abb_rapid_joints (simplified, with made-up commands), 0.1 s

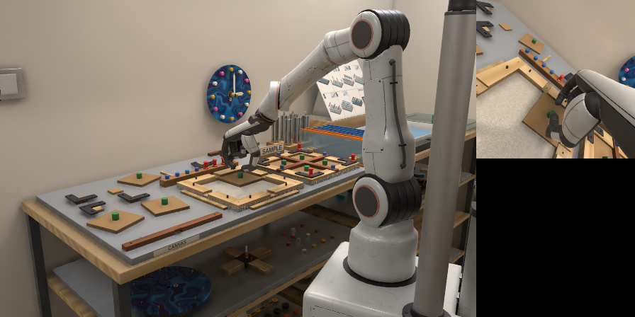R joints 32 3 117 25 30 -55, 569 -236 893, 4 -1 -100, 98 -17 4, 12, tips 24 43 155, 25 89 156, 9 63 92, -14 60 81, -31 59 74. Torso joints 380. Base. Camera -107 976 1312, 47 -84 -26, -87 -49 -1
MoveAbsJ [32.3,2.8,117.4,24.6,30.4,-55.2], v10, fine, tool0;
g_MoveTo 11.7;
Set_thumb [23.6,42.8,154.7];
Set_index [24.8,89.0,155.8];
Set_middle [9.2,62.8,92.1];
Set_ring [-13.9,59.9,81.4];
Set_little [-31.0,58.8,73.8];
Set_torso [380.3];
Set_base [0.0,0.0,0.0];

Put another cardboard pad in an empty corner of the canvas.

MoveAbsJ [28.2,4.7,111.5,16.5,32.9,-45.5], v400, fine, tool0;
g_MoveTo 14.3;
Set_thumb [24.6,41.6,154.5];
Set_index [24.3,92.2,155.9];
Set_middle [9.2,61.3,102.2];
Set_ring [-13.9,57.8,90.3];
Set_little [-30.6,57.0,79.7];
